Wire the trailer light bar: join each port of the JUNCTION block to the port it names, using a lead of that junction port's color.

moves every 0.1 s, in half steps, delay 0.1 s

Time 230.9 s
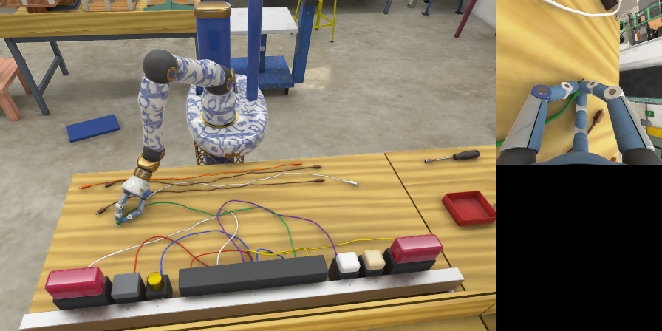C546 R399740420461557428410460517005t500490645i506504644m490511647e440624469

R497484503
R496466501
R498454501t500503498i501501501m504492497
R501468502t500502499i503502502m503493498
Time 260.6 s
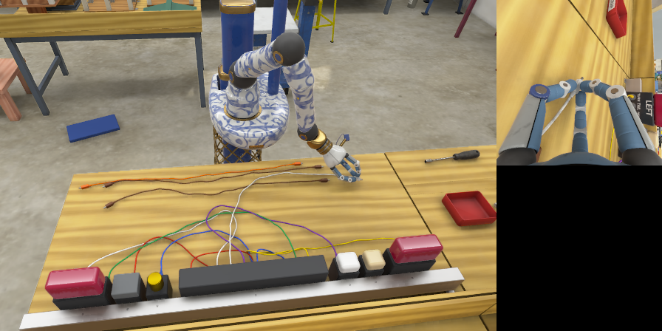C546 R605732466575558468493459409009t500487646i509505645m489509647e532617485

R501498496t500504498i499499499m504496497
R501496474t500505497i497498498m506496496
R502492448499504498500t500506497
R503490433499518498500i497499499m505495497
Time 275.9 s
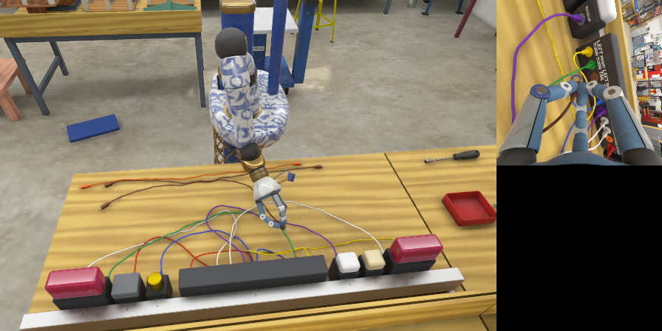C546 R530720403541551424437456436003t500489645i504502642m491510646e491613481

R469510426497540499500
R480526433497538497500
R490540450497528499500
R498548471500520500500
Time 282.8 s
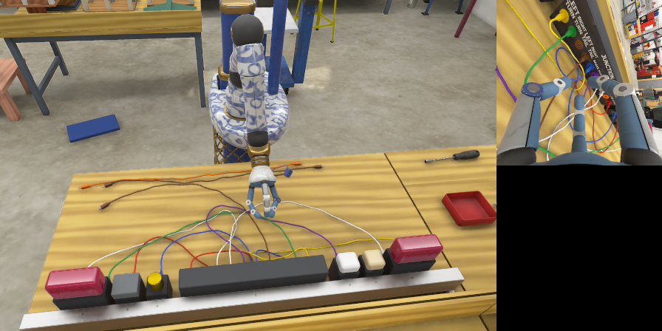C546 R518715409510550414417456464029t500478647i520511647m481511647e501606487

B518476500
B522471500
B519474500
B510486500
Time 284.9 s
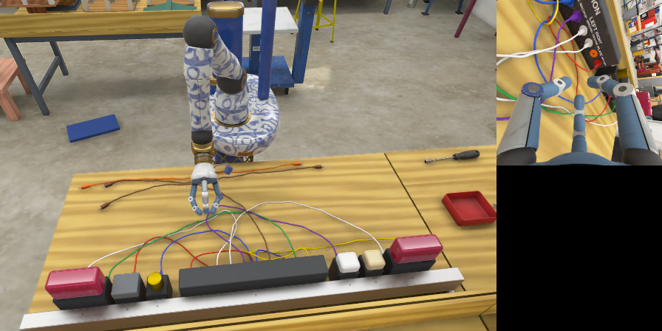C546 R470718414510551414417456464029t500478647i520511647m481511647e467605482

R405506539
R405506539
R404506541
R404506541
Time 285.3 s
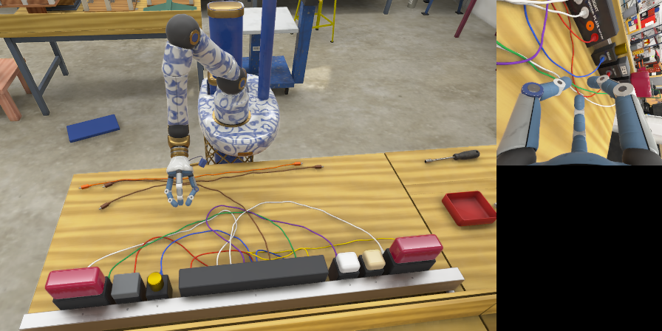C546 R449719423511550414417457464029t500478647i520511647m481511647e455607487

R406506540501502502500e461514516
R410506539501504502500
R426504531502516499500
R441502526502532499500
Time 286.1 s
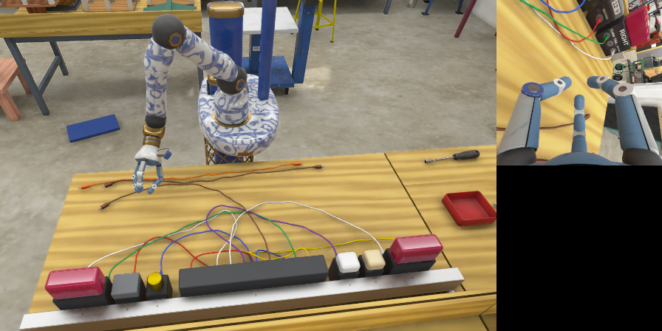C546 R416721437488552416410458486029t500478647i520511647m481511647e445609493

R452502520502538499500
R449504518502538499500
R450508516504538499500
R452512513504538499500
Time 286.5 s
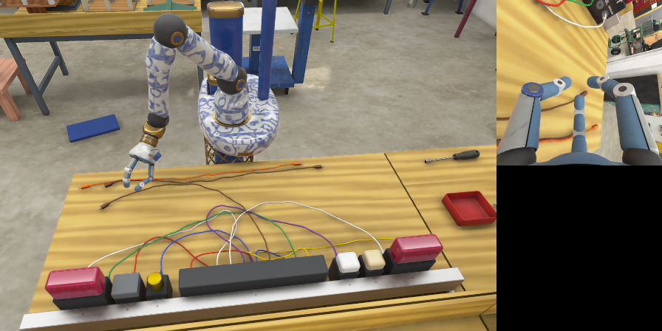C546 R404722442466554423409459511029t500478647i520511647m481511647e446609492

R451516507504538499500
R453522500504536499500
R461530493502528499500
R470534488502518499500
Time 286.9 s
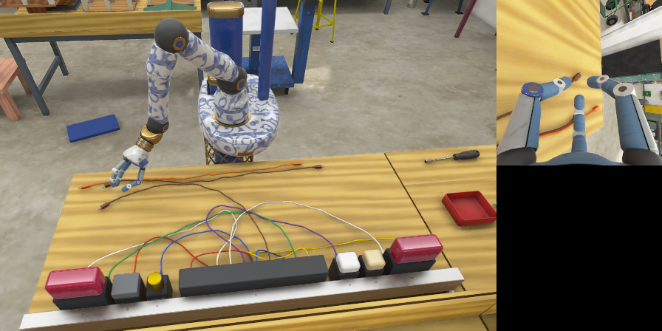C546 R393726445448557437415460534029t500478647i520511647m481511647e447611488

R483522489501510502500
R496506495501504502500
hold
hold
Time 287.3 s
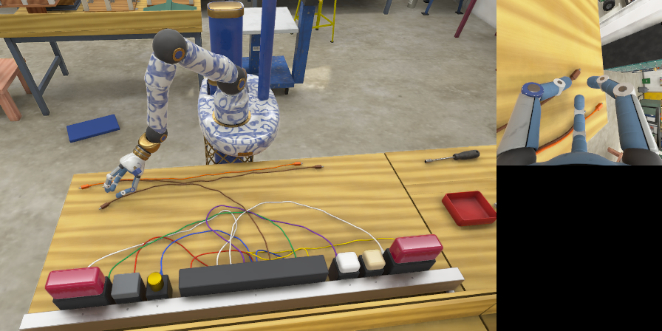C546 R388731443442557442419459541029t500478647i520511647m481511647e446616483

hold
R477514478
R460530459t500503500i497498500m503498500
R463540462t500509500i492495500m507495500
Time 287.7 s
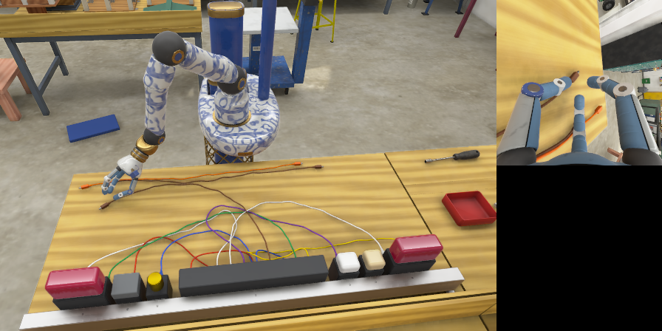C546 R385733440442557442419459541029t500478647i520511647m481511647e445617482

R477538477t500506499i495497499m504497499
R490526489t500505498i493496497m506496497
R499514496t500507497i491495495m509495495
R500508500500498500500
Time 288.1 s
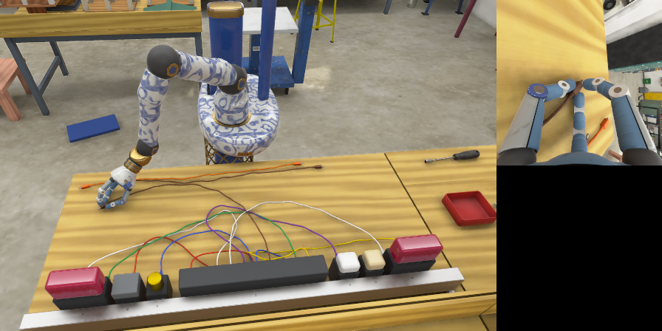C546 R380740435442557442419459541013t500486645i512507645m487508645e441625478

R501510502t500504499
R499510503m506493497
hold
Rt500501500m505492497
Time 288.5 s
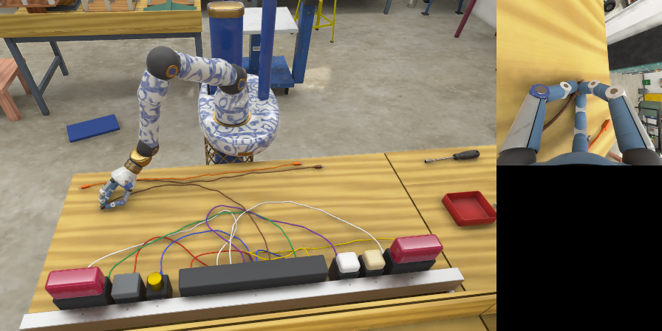C546 R381740435442557441418459541006t500489644i506503642m489510645e440626477

R499506503
R499496503
R499482503
R501464502e519470510
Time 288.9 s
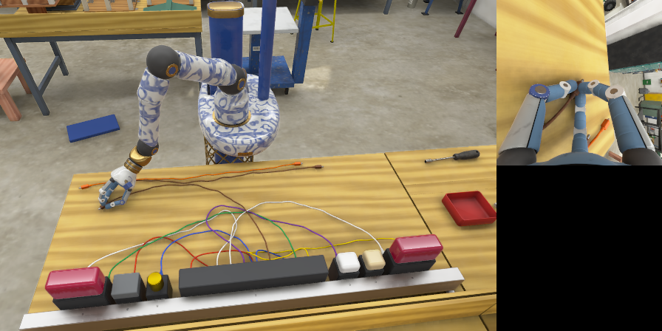C546 R380739435442557442418459541006t500487645i506503642m489508645e440626478

R501452502t500502499i502501502m502495499e523462515
R500468500t500501499i504502502m500496499
R500490500
hold
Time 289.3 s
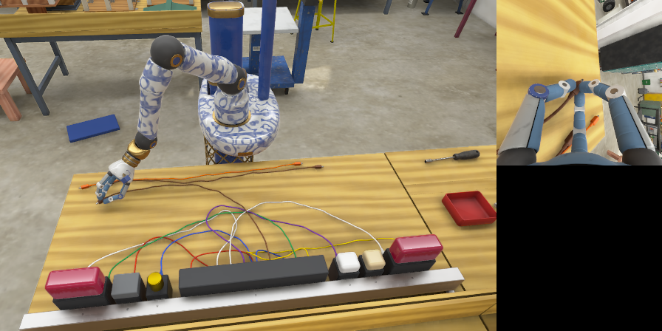C546 R380732435442557442418459540009t500485646i508505644m488507646e444620480

Rm501497499
R499496498t500504499i499499500m503496499
R502480487i497499499m504495498
R507464472500496500500t500505498i497498499m505495497
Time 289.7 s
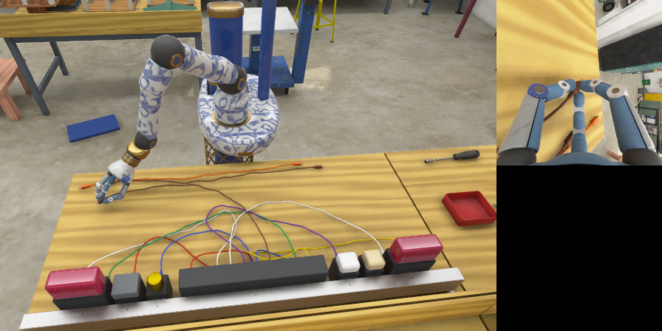C546 R381732435442557442418459540010t500486646i509505644m487507646e444619480

R513468448498482501500i497499499m506495497
R515480429496470501500t500505498i498499499
R513488419496464501500t500506498i498499499m506494496
R514492416496462501500t500507497i497498498m507492495
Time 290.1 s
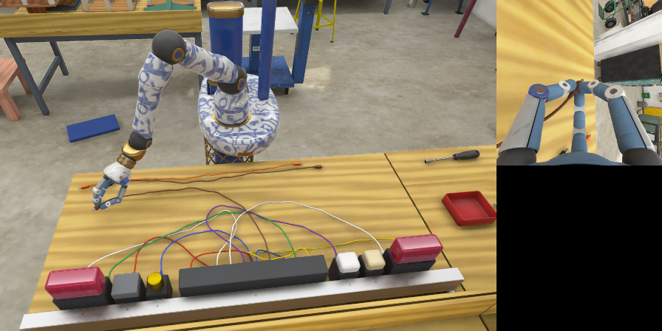C546 R383726422452556433413459528007t500486646i506504643m488507646e445617482

R514494416496462501500t500508496i496497497m509491494
R514494416496462501500t500509495i495497497m510490493
R516494415496462501500t500510495i495497497m511490492e469534496
R514496416494464502500t500511494i495497497m513488491e469540492
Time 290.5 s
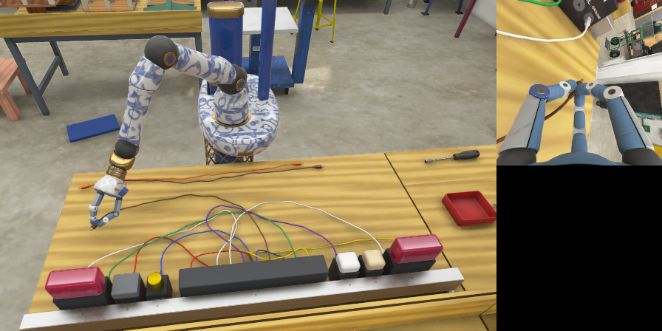C546 R387724403472554420409459504004t500487645i503502641m489507646e439621483

R514500414494464502500e469548490
R514502414496462499500e470558483
R515508414496462499500
R515516418494464502500
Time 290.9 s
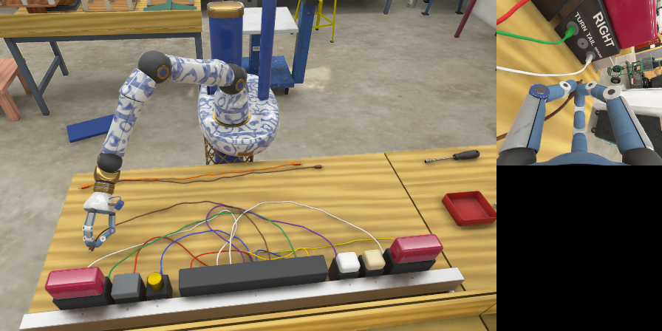C546 R391724383495551414411458480003t500487645i502501641m489507645e433631481

R513524431496472501500
R511526449498482501500
R507518472
R503506490498498501500t500507497i500500501m507490495
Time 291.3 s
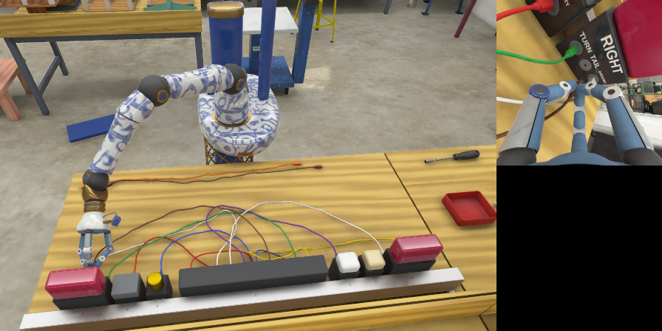C546 R394729370510549414417457465003t500487645i502501641m489507645e431647473

Ri499500500m510494495
hold
Rt500508496m511493494
hold
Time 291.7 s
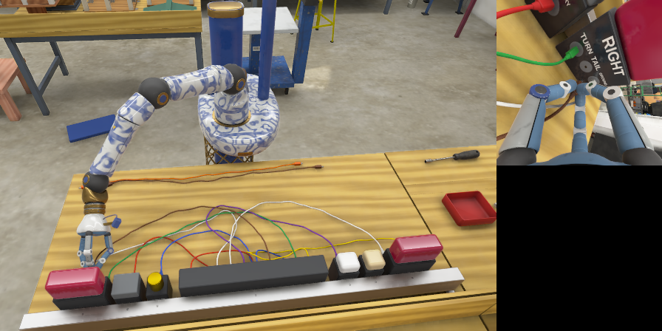C546 R394730370510549413417457465004t500487646i503502642m490508646e431649473

hold
R507500483504500501500
R512500468507500502500
R514500467509500501500
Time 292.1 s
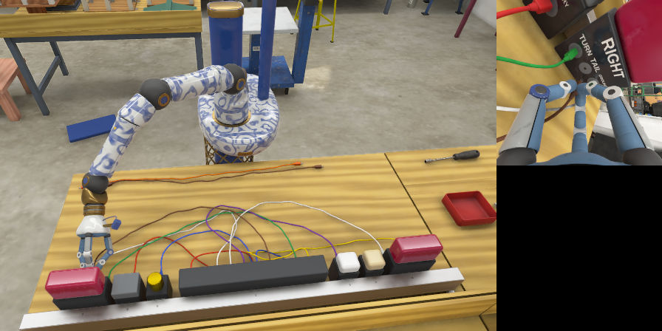C546 R396730366510551415417457464004t500487646i503502642m490508646e433650470

R510500475506500500500
R508498480
R505500485
R502500489
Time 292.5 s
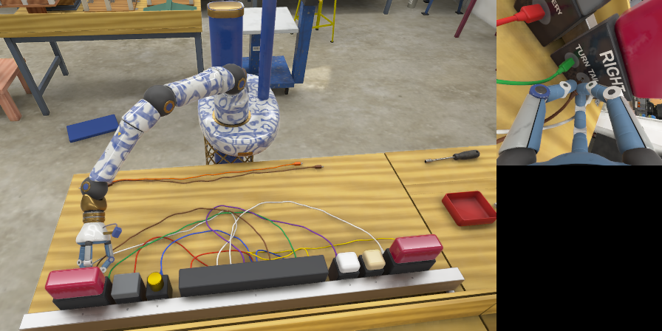C546 R397730362511554416417458463004t500487646i503502642m490508646e435652468

R502500489
R502498489
R504500488t500509496i497498498m511491493
R505502490t500510495i495497497m513490492
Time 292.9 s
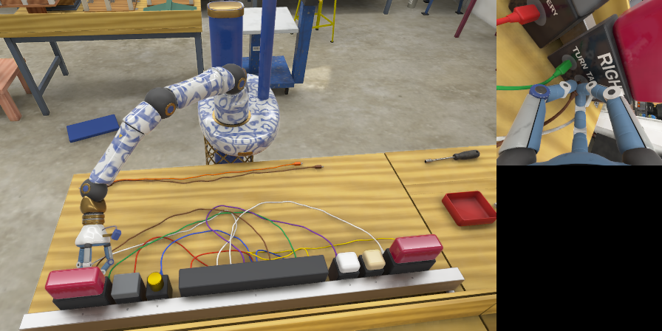C546 R397730360510554416417458463003t500488645i503502641m490508646e436654467

R505502490t500511495i494496497m514489491
hold
hold
Rm515490491
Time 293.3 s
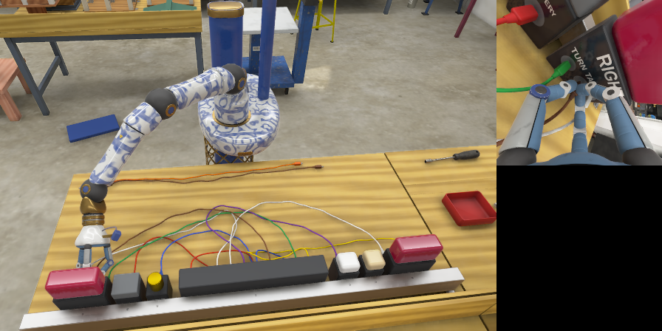C546 R397730360510554416417458463002t500488645i502501641m489508646e436655466

hold
hold
R503502497500498500500t500506497i498498498m508495496
R500500500t500499500i499500500m501500500
Ri501500500m499500500
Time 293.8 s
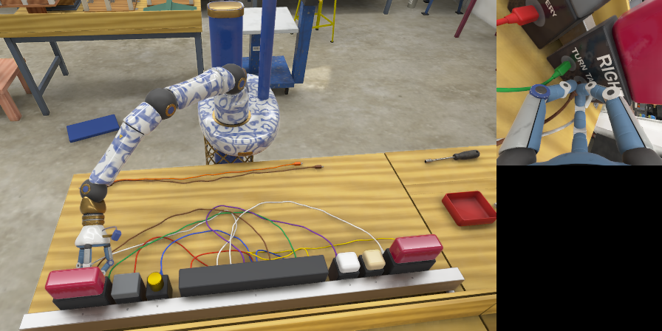C546 R397730360510554417417458462003t500487646i502502641m489508646e436655466

Rt500498500i502501500m499500500
R502500499t500498500m498501500
R501502502t500498500i503502501m498501500
R499508515t500498500
R497512527t500502501i506503505m500498501
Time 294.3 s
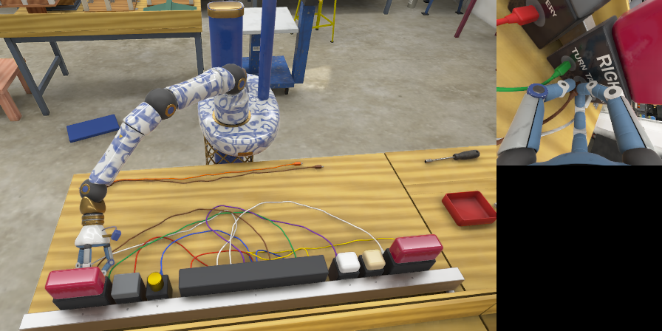C546 R397730360511554416418458462008t500484646i504502642m487509646e436654466

R497508520t500504501i503502505m502497501
R498502507i501501503
Rt500505500i499500501m504497500
R500498500t500506500i501501500m504496500
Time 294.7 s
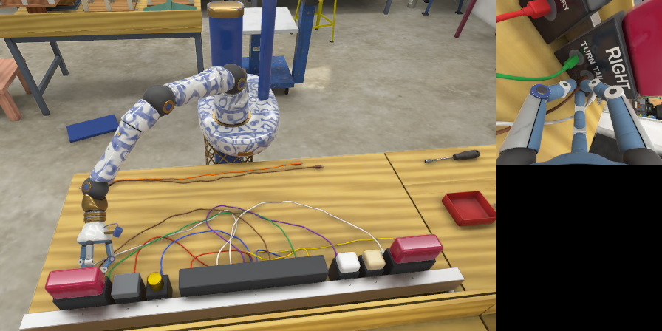C546 R397732364511554416418458462008t500487647i509505647m489508647e435653468

Rt500506500m505496500
R499498498t500506497i493496497m507495496
R501496496t500518489i477487485m522486484
R503494490t500528480i467481472m533480470
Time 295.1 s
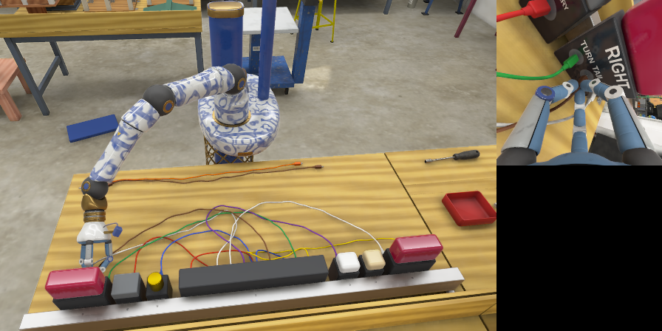C546 R396731364511554416417458462004t500490648i508505646m491506648e435652468

R505494485t500529479i467481470m535479467
R511498479500500500500t500525484i474485477m531482473
R513500476t500520488i480488484m527486479
R511500479t500516491i485490489m523489485
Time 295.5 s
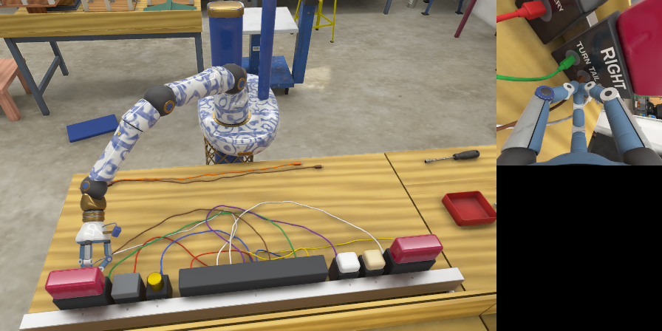C546 R397730363510554417417458463000t500492646i502502644m491503647e435653467

Rt500512494i490493493m518492489
Rt500508496i495496497m513495493
R510504481t500506497i498498499m510497495
hold
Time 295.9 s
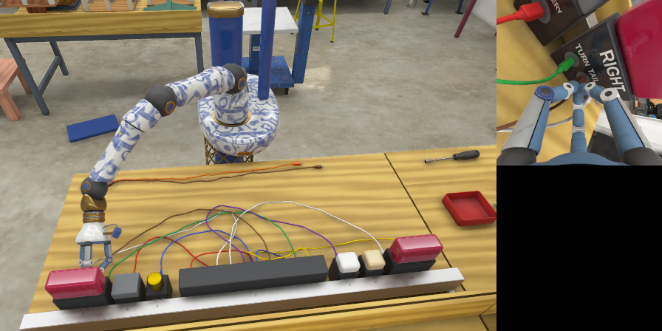C546 R397730362510555417417458462000t500491646i502503644m489504647e436653467

hold
R505500490t500504498i499498499m509497496
R499500498t500497500i506502501m502501498
R499500503t500489500i514506502m494505499
R498496507t500487500i516508502m491507499
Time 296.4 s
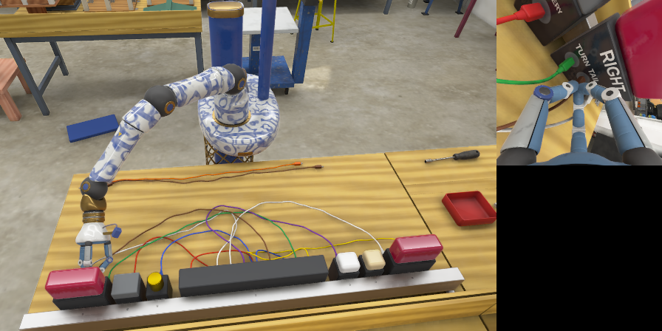C546 R397730362510554417417458462002t500490646i504504645m489505647e436652467

R495480521t500489501m491507500
R492464537497504499500m494504501
R488464555491514499500t500499500m498501500
R487474571487526498500
